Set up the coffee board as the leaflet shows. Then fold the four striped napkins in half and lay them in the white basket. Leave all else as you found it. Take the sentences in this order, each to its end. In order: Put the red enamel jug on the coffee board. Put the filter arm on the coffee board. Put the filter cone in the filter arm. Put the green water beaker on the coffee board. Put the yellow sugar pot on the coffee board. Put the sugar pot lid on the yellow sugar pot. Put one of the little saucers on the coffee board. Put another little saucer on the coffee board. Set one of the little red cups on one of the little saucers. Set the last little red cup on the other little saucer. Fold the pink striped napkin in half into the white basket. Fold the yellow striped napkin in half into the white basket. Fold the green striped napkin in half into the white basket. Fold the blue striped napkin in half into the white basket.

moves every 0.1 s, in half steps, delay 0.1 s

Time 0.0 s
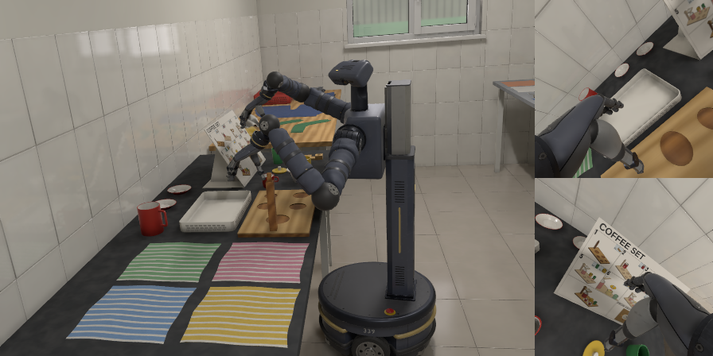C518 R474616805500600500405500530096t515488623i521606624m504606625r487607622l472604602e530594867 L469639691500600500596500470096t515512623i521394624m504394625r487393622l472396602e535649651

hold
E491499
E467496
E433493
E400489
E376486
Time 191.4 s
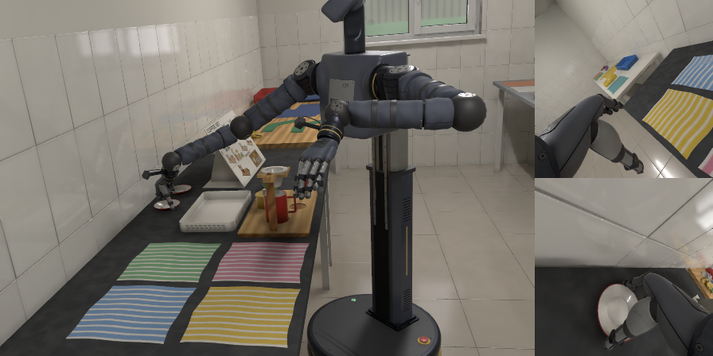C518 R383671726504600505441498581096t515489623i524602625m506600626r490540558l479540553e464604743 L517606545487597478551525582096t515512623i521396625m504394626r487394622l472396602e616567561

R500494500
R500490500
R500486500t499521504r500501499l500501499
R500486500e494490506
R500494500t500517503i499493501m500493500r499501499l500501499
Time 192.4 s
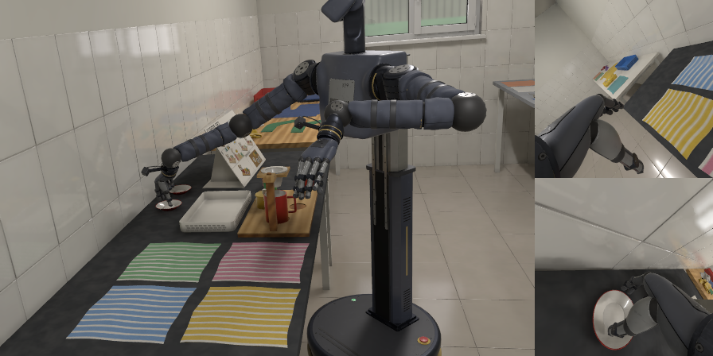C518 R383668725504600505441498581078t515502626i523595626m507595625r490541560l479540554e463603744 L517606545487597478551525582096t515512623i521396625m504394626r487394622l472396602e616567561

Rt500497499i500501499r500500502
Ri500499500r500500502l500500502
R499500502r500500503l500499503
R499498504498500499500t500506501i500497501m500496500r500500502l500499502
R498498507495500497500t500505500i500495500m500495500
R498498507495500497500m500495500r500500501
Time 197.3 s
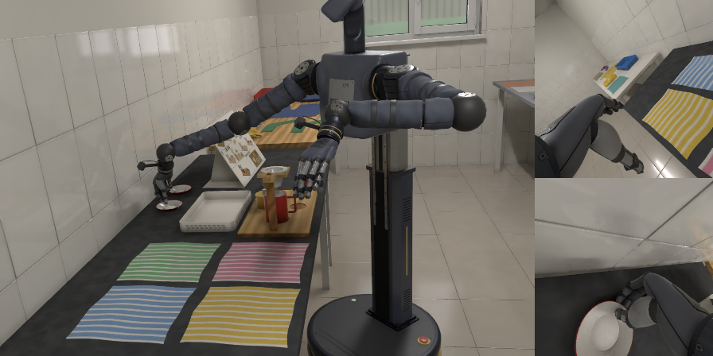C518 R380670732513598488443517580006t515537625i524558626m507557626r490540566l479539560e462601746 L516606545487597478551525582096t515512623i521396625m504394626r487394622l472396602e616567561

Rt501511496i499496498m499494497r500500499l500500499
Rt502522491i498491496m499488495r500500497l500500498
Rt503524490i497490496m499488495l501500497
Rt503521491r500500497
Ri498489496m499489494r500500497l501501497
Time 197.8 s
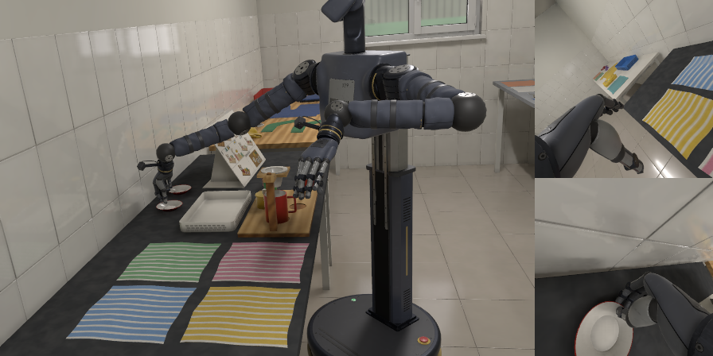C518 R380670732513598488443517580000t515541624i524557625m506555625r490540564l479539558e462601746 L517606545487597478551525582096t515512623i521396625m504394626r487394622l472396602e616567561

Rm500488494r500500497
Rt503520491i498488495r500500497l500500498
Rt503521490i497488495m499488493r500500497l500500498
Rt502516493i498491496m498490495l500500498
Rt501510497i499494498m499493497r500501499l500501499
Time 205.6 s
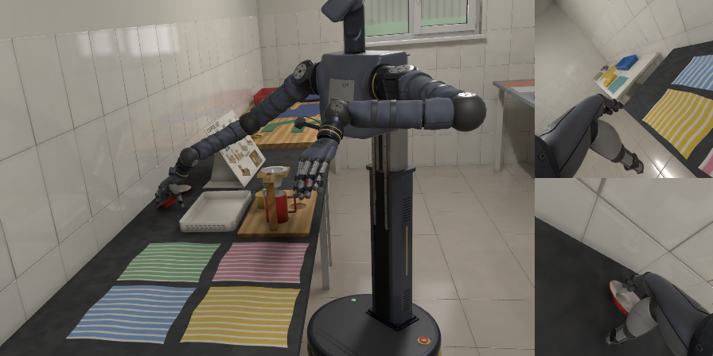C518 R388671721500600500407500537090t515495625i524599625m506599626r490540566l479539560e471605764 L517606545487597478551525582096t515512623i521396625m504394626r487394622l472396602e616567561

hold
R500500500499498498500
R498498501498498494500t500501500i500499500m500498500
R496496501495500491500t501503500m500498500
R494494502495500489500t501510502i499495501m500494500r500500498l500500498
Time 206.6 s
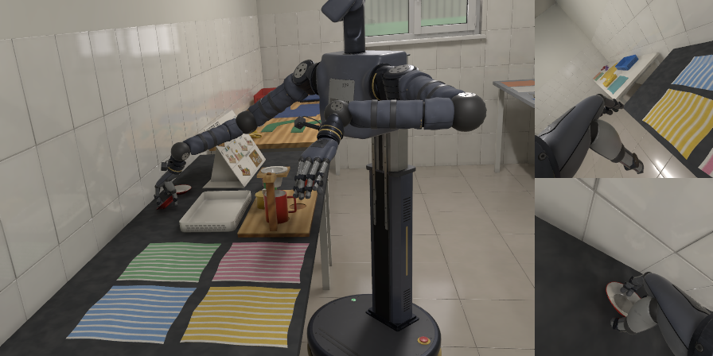C518 R387669721515599494408516535049t516521626i523585627m506585625r490540562l479539556e469603761 L517606545487597478551525582096t515512623i521396625m504394626r487394622l472396602e616567561

R495494504497500489500t499499498i500491498m500491499r500500497l500500498
R496496501497500490500t499496499i500494499m500493500r500500497l500500498
R498498501498500494500t500487500i501504500m500504501r500500504l500499504
Rt500479500i501516500m500516501
Rt500482500i500516500m500516500
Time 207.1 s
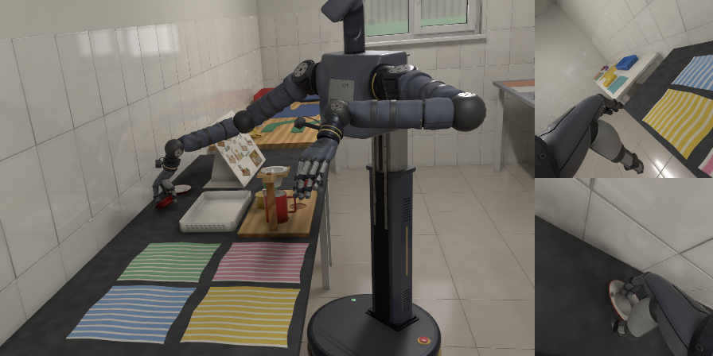C518 R386668722523597491410525535053t515514625i524581626m506582626r491540561l479539556e466602758 L516606545487597478551525582096t515512623i521396625m504394626r487394622l472396602e616567561

Rr500500502l500500502
Rr500500502
Ri500502499l500500501
hold
R500502500501500502500t500502500m500498500
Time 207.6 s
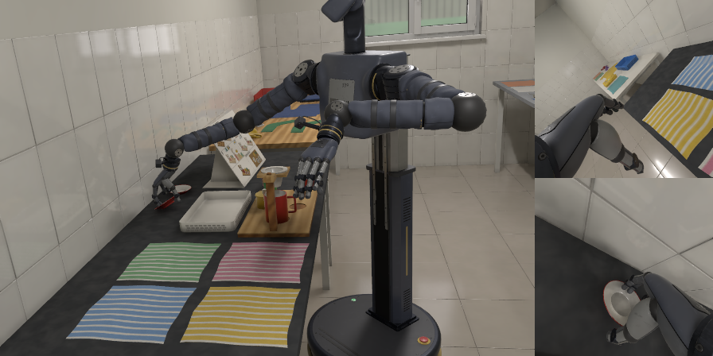C518 R386668722523597491410525535080t515499624i523594625m506594625r491540565l479539559e466602758 L516606545487597478551525582096t515512623i521396625m504394626r487394622l472396602e616567561

R500504500502500506500t500504500i500499500
R500504500502500508500t500509501i500496501m500496500r499501499l500500499
R500504500502500508500t500514501i500492501m500493500r500500497l501500497
R500504500502500506500t500513500i500492501m500493500r500500497
Rt500495499i500500499m500501500r500500502l500500502
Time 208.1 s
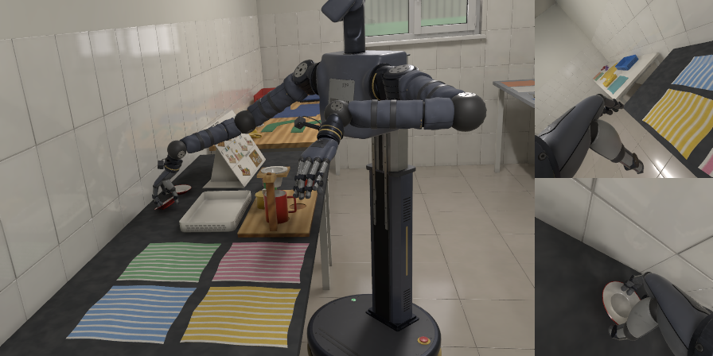C518 R386669721518598493408519535064t515509625i523589626m506588625r490540563l479539557e467602759 L517606545487597478551525582096t515512623i521396625m504394626r487394622l472396602e616567561

Rt500489499r500500502l500500502
R498500501m500504500r500500502
Rt500497500i501503500m500503500r500500501l500500501
Ri501503500m500503500
Rt500501500
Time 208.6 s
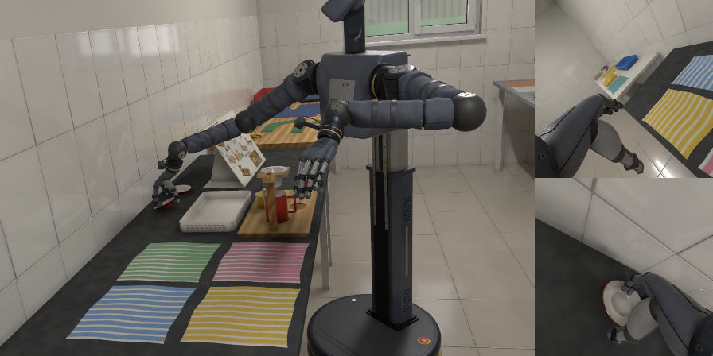C518 R386669722517598493408518535073t515502624i524590625m506590625r490540566l479539560e468603760 L517606545487597478551525582096t515512623i521396625m504394626r487394622l472396602e616567561

Ri500502500
hold
hold
Rt500502500i500499500m500499500
Rt500504500i500497500m500498500
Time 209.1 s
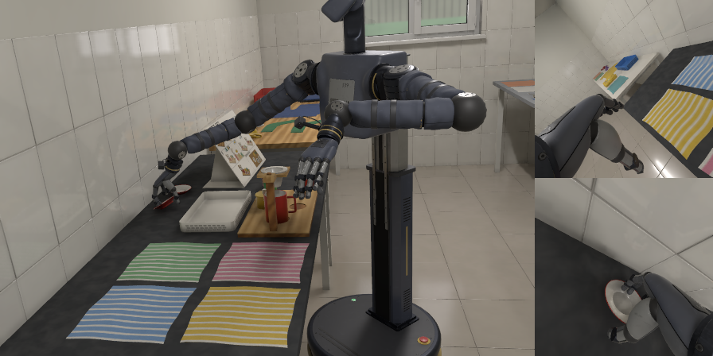C518 R386669722517598493408518535074t515503624i524591625m506591625r490540566l479539560e468603760 L517606545487597478551525582096t515512623i521396625m504394626r487394622l472396602e616567561

Rt500510500i500494500m500495500r500500498l500501498
Rt501519499i499490500m500491499r500500497l501500497
Rt501525498i499487500m500487499l501500497
Rt500496500i500500501m500499500r500500499l501500500
Rt499485500i501505500m500505501r500500502l500500502
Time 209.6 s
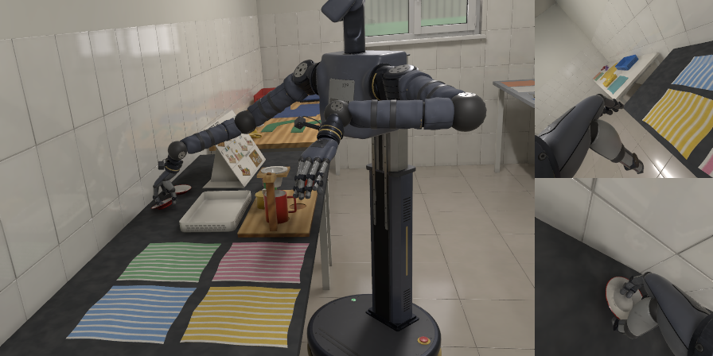C518 R386669722517598493408518535042t516523624i523580625m506580624r490540563l479539557e468603760 L517606545487597478551525582096t515512623i521396625m504394626r487394622l472396602e616567561

R499500502502500501500t499482500i501507500
R496498501504500505500t500493500i500503500r500500502
R496496501502500508500t500500501l500500501
R498496501503500511500t500502500i500499500
R499496502504500513500
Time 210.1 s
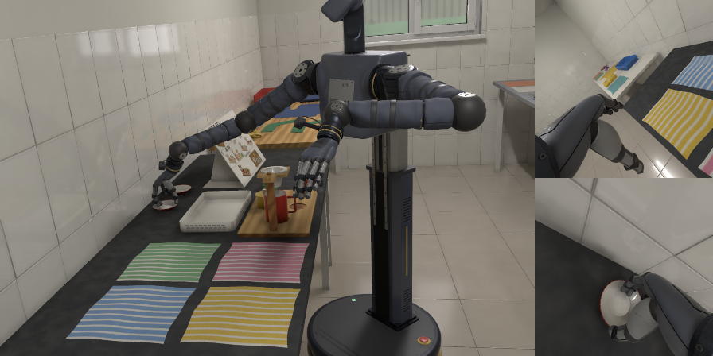C518 R385668722513599495408514536065t515507625i524586626m506586625r490540566l479539559e468603760 L516606545487597478551525582096t515512623i521396625m504394626r487394622l472396602e616567561

R499496502506500513500
R498498501505500509500
R499498498501500504500
hold
R500500500
hold
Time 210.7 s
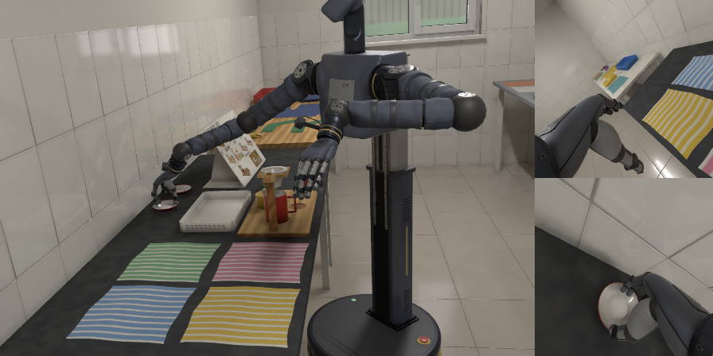C518 R384668722505600498407505536063t515508624i524586626m506586625r490540566l479539560e469603762 L517606545487597478551525582096t515512623i521396625m504394626r487394622l472396602e616567561

hold
R502500499501500502500t500501500i500499500m500499500
R504498501501498502500
R507498502501498504500t500502500m500498500
R509498502502496506500t500505500i500499500
R509498502502496506500t500501500
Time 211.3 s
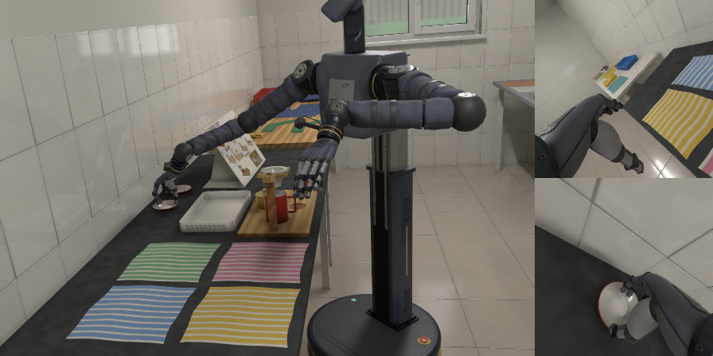C518 R385668722502600499406502534060t515510624i524585626m506584625r490540566l479539560e470604764 L517606545487597478551525582096t515512623i521396625m504394626r487394622l472396602e616567561

R511496501502496506500t500504500i500498500m500498500
R511496501502496508500t500501500i500499500m500499500
R511496501502494508500t500503500m500499500
R513496500502494508500t500509500i500496500m500496500r500500499l500500499
R513496500502494508500t500502500r499500500l501500500
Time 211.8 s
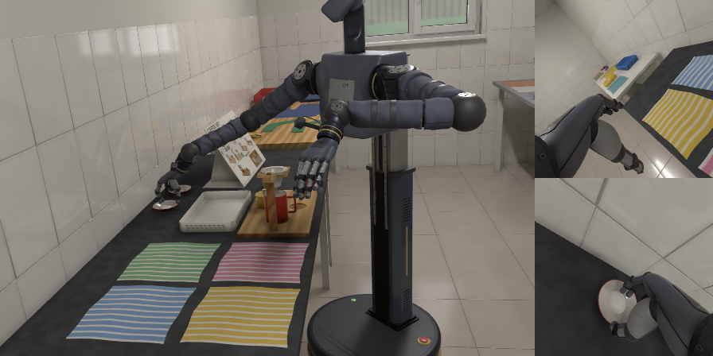C518 R388667723496600501405496531055t515514624i524583626m506583625r490540566l479539560e472603768 L517606545487597478551525582096t515512623i521396625m504394626r487394622l472396602e616567561

R513496500502496508500t500505500l500500499
R513496500502496508500t500498500l501500500
R513496500502494508500t500502500i500498500m500499500l500500501
R513498500502494508500t500499500i500499500r500500501l500500501
R511498501502496508500t500502500i500498500m500498500
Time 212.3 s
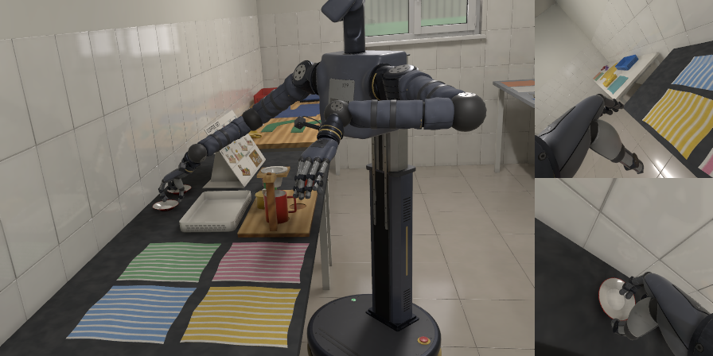C518 R391666723489599503404489526046t515518624i524579626m506579625r490540566l479539560e474603772 L516606545487597478551525582096t515512623i521396625m504394626r487394622l472396602e616567561

R508502500502496508500t500499500m500499500
R506504498501496510500t500502500i500498500m500499500
R506506498501496510500t500510499i499494499m500495499r500500498l501500498
R508506498502496508500t500503500i500495500m500495500r501500500l501500500
R508506498502498508500t500503500i500497500m500497500r500500499l500500499
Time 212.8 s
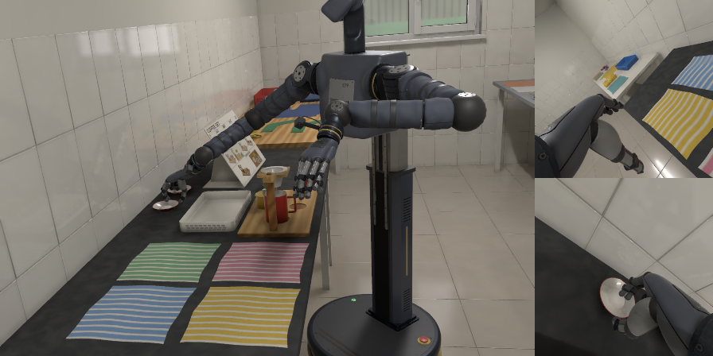C518 R392666722481598504404480522036t515523624i523574625m506575625r490540565l479539559e476603775 L516606545487597478551525582096t515512623i521396625m504394626r487394622l472396602e616567561

R506506498503498510500t500498500r500500501l500500501
R506508498501496510500t500501500i500499500m500499500
R506506498500496508500t500499500
R506506500502496508500t500501500i500499500
R506506498503496510500t500508499i500496499m500496499r500501498l500500498
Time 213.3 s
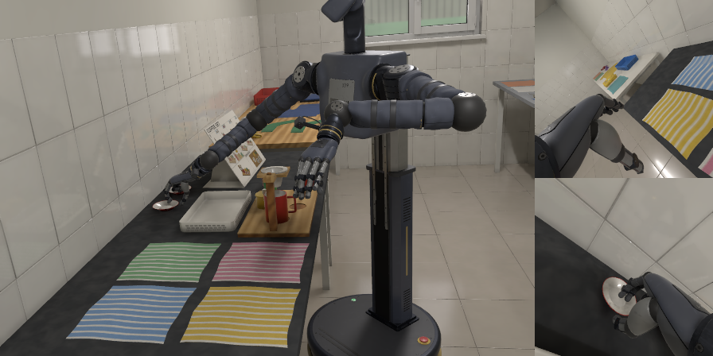C518 R394668722473596505406472519035t515523624i523572625m506573625r490540566l479539560e478605776 L517606545487597478551525582096t515512623i521396625m504394626r487394622l472396602e616567561

R508506498501498510500t500502500i500497500m500496500r500501500l501500500
R506506498501498510500t500505499i500496499m500497499r500500499l500500499
R504506499503498510500t500497501i500501501m500501501
R502506499502498508500t500501500i500499500m500499500r500499500l500500501
R498504501502498508500t500497501i500501501m500501501r500500501
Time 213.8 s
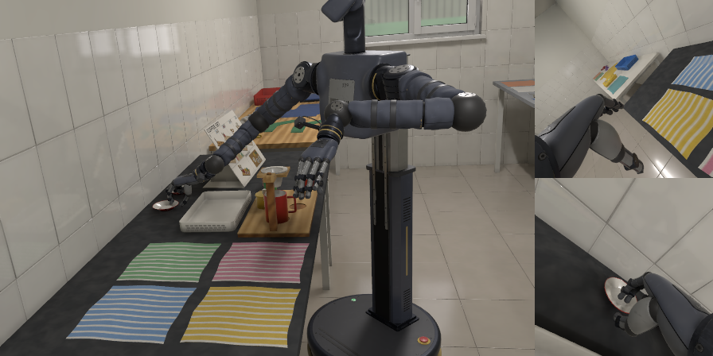C518 R395669722464593506408464516028t515527624i524569625m506570625r490540565l478539559e480607777 L517606545487597478551525582096t515512623i521396625m504394626r487394622l472396602e616567561

R492504502501498510500t500502500i500498500m500499500l501500500
R490504503501500510500t500499500i500499500
R488502502501500510500m500499500
R486500502501500510500m500499500
R486500502501500510500e496502493
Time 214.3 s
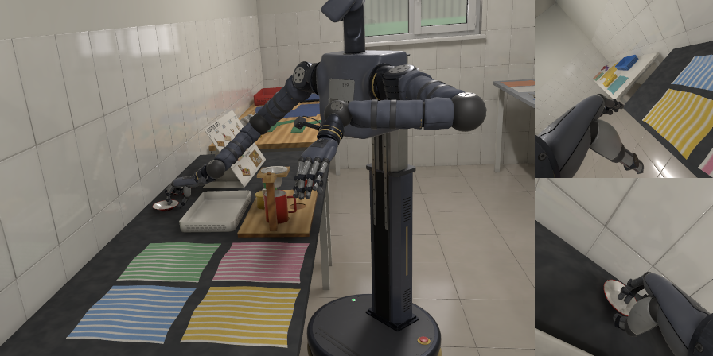C518 R392670722456589507412455514027t515526624i523567625m506568625r490540566l479539559e481609775 L517606545487597478551525582096t515512623i521396625m504394626r487394622l472396602e616567561

R488498502501500510500
R486498502503500510500
R486500502503500510500
R486500502501500510500
R488500502501500510500
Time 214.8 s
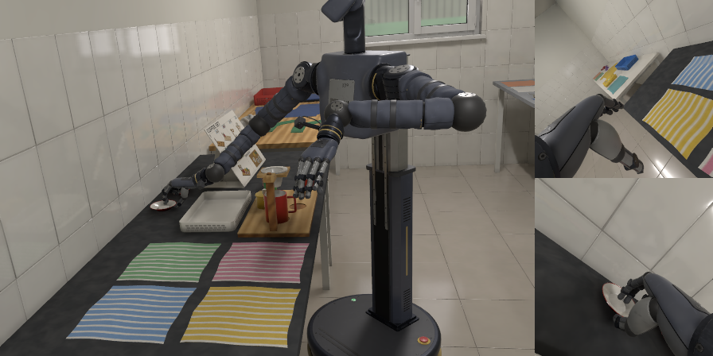C518 R388670723449585509416448514028t515525624i523567625m506568625r490540566l479539559e481610774 L517606545487597478551525582096t515512623i521396625m504394626r487394622l472396602e616567561

R488500502501500510500
R488500502500500508500
R488500502500500508500t500501501
R489500503502500508500
R492500502502500506500
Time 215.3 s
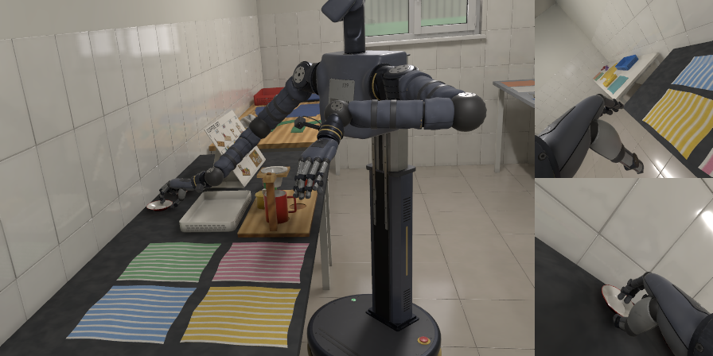C518 R384670723441580509421441513027t515526625i523567625m506568625r490540566l479539559e481612771 L517606545487597478551526582096t515512623i521396625m504394626r487394622l472396602e616567561

R494500502501500504500
R496500501501500504500
R496500501
hold
Rt500500499
hold
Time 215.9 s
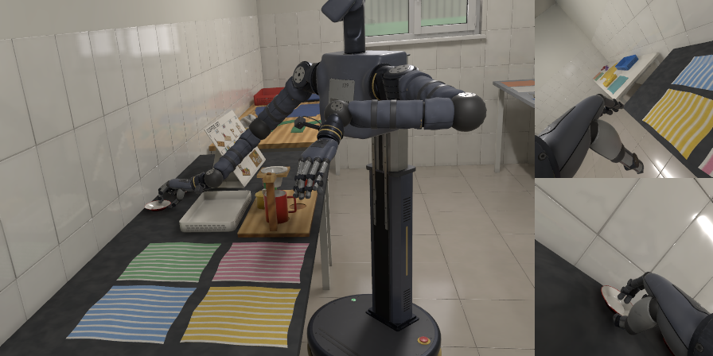C518 R383670724439579510422439512027t515526624i523567625m506568625r490540566l479539559e481613770 L517606545487597478551525582096t515512623i521396625m504394626r487394622l472396602e616567561

hold
R500500500
R496500501
R494502502
R492502500
R492500500
R490500503t500500501
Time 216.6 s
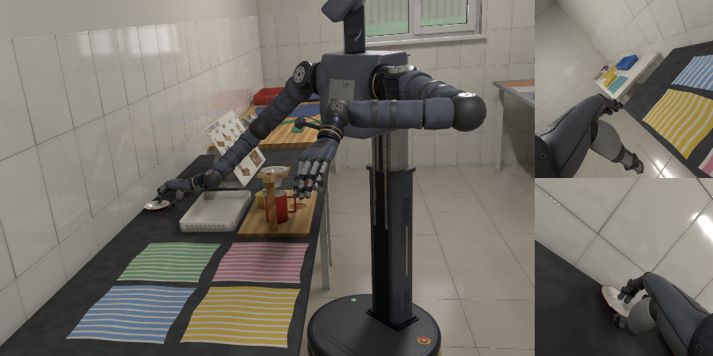C518 R382670724439579510422439512027t515526624i523567625m506568625r490540566l479539559e481613769 L517606545487597478551526582096t515512623i521396625m504394626r487394622l472396602e616567561

R490500503
R490500503t500499501
R492500500t500499500
R492500500
hold
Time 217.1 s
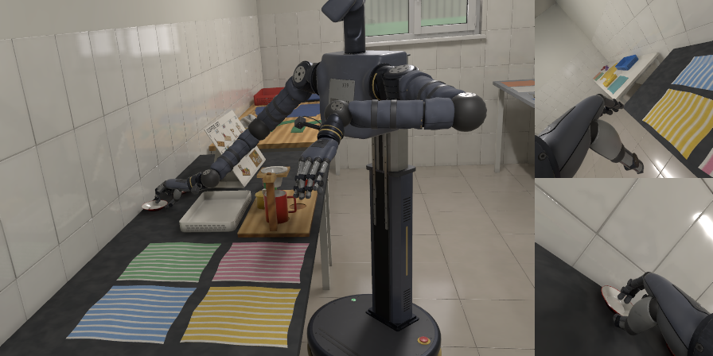C518 R380670724439579510422439512027t515526625i523567625m506568625r490540566l479539559e480613768 L517606545487597478551526582096t515512623i521396625m504394626r487394622l472396602e616567561

hold
hold
R494502502
R490502503
R489502503
R487502504
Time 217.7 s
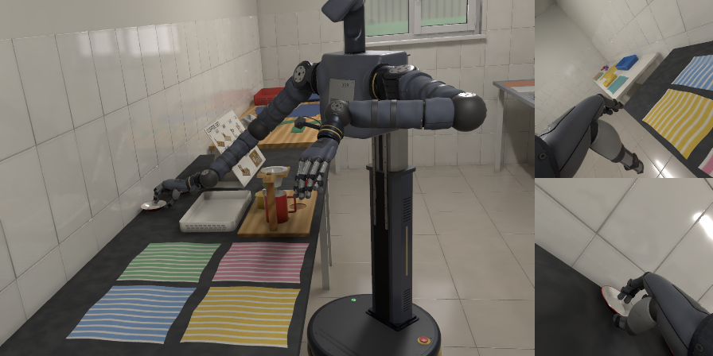C518 R378670724439579510422439512027t515526624i523567625m506568625r490540566l479539559e480613768 L517606545487597478551526582096t515512623i521396625m504394626r487394622l472396602e616567561

R486502502
R488502502
R490502501
R490502501
R490502501
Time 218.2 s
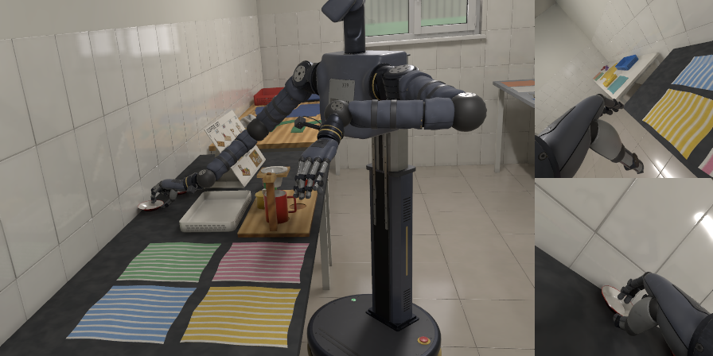C518 R375670725439579510422439512027t515526624i523567625m506568625r490540566l479539559e479613766 L517606545487597478551526582096t515512623i521396625m504394626r487394622l472396602e616567561

R490502503
R492502502
R494500502
hold
R496502501
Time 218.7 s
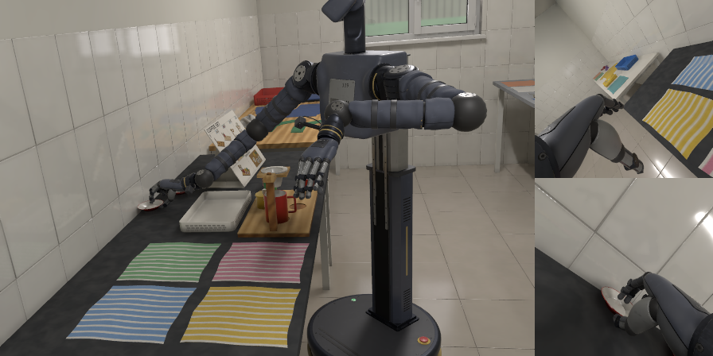C518 R374670725440579510422439512027t515526624i523567625m506568625r490540566l479539559e478613765 L517606545487597478551526582096t515512623i521396625m504394626r487394622l472396602e616567561

hold
hold
R496502501i500496500m500496500
Ri500495500
Ri500495500m500495500
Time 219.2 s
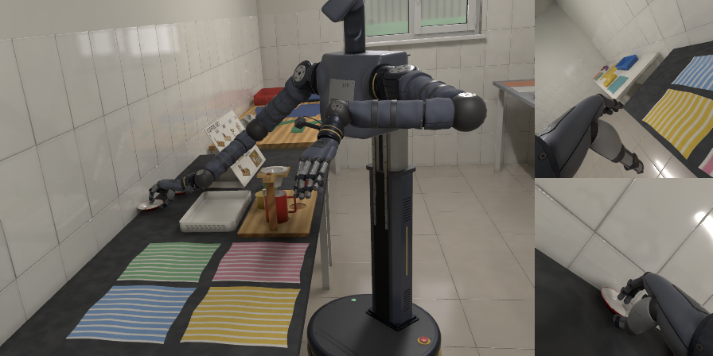C518 R374670725440579510422439512024t515525624i524564625m506565625r490540566l479539559e478613765 L517606545487597478551526582096t515512623i521396625m504394626r487394622l472396602e616567561

R498500501i500495500m500495500
Ri500495500m500495500
R500498500i500495500m500495500
Ri500494500m500495500
R502496499i500494500m500495500
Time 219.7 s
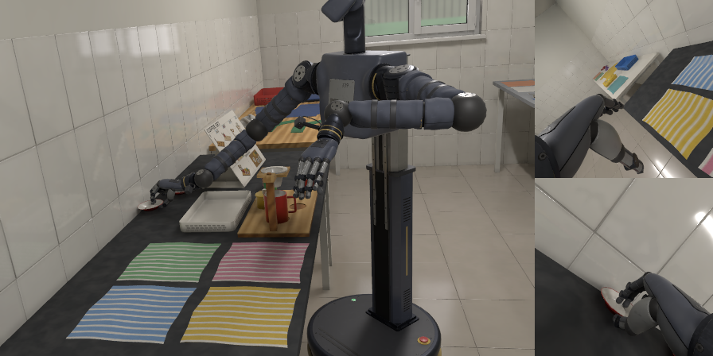C518 R374669725440579510422439512018t515525625i524557626m506558625r490540566l479539559e478613765 L517606545487597478551525582096t515512623i521396625m504394626r487394622l472396602e616567561

Ri500494500m500495500
R502496501m500495500
Rt500508499i499497499m500499499
R500496500t501518496i498493497m500495497r500500498l500500499
Rt502528491i497488495m499490494r500500497l500500497
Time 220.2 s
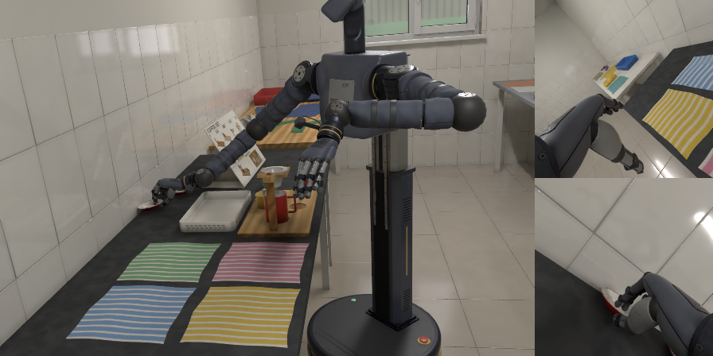C518 R374669725439579510422439512007t515528624i523549625m506552625r490540566l479539559e478613766 L517606545487597478551525582096t515512623i521396625m504394626r487394622l472396602e616567561

R500498500t503530487i497487493m499488493r500500497
Rt503527488i496487493r500500497l501500497
Rt504527488i497485493m500488494r500500497
Rr500500497l501501498
Rr500500497l500500498
